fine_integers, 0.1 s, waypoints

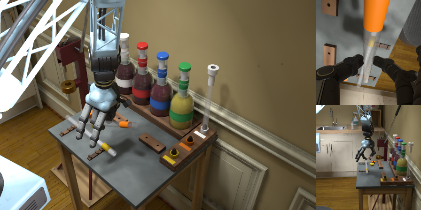R 568 29 140, 1 9 -100, -100 5 -1, 14, tips 0 -20 175, 30 102 173, 0 17 177, -30 101 173. Camera -109 -548 935, 68 37 -63, 49 -87 1
56766,2862,14044,-21153,22240,839,1381,0,-1996,17463,3034,10236,17303,0,1715,17721,-3034,10122,17327

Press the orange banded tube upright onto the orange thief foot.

59467,-2655,17342,-23739,22286,-2384,3,0,1050,15898,3034,9465,17610,0,-2983,14722,-3034,9569,17576
